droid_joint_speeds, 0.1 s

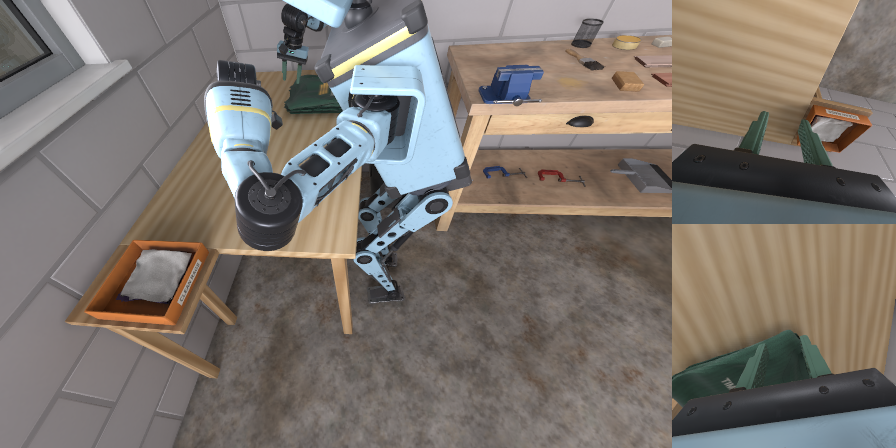R joints 142 76 -110 134 -93 82 -33, 408 -328 991, 25 1 -97, 97 1 25, 44. L joints 119 67 -72 137 -92 97 -111, 405 274 1049, 34 0 -94, 0 100 0, 43. Torso joints 415. Base. Camera 53 819 1481, 13 -62 -77, -99 -11 -8

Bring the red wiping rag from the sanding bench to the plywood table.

[0.00, 0.00, 0.00, 0.00, 0.00, 0.00, 0.00, 0.59, 0.00, 0.00, 0.00, 0.00, 0.00, 0.00, 0.00, 0.61, 0.000, -0.020, 0.037, 0.17]
